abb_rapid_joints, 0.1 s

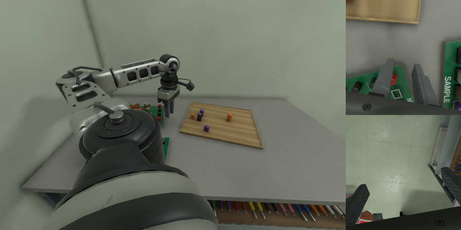R joints 159 36 -123 91 -39 104 -134, 353 -196 374, 0 0 -100, 0 100 0, 110. L joints 93 117 -87 106 -90 96 -55, 210 571 86, -1 1 -100, -70 -72 0, 28. Torso joints 314. Base. Head 72 33. Camera 68 84 407, 26 79 -55, 95 -31 0
T_ROB_R: MoveAbsJ [158.6,36.2,-122.7,91.5,-38.6,104.2,-134.3], vmax, fine, tool0;
T_ROB_R: g_MoveTo 110.0;
T_ROB_L: MoveAbsJ [93.2,116.9,-86.7,106.4,-90.3,96.5,-54.9], vmax, fine, tool0;
T_ROB_L: g_MoveTo 27.9;
Set_torso [314.1];
Set_base [0.0,0.0,0.0];
Set_head [71.9,33.4];

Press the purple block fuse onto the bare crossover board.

T_ROB_R: MoveAbsJ [158.6,36.2,-122.7,91.4,-38.6,104.3,-134.4], vmax, fine, tool0;
T_ROB_L: MoveAbsJ [92.9,107.8,-87.0,106.2,-89.5,95.6,-55.9], vmax, fine, tool0;
